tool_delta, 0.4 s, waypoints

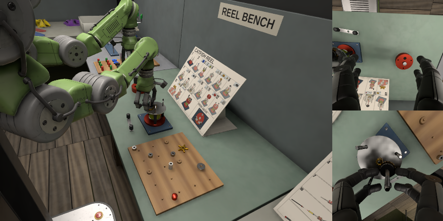R -62 490 729, 0 100 0, -29 0 -96, 31, tips 19 -24 131, 18 23 131, -18 22 130, -18 -21 130. L -153 389 923, 0 100 0, -44 0 90, 126, tips 18 74 147, 18 -74 147, -18 -74 147, -18 74 147. Base. Camera 588, 3 57 82, 100 -6 0

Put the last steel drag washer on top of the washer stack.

R500500496500500500501t500499499i500501500m500503501r500497501 L500500500 B500500500
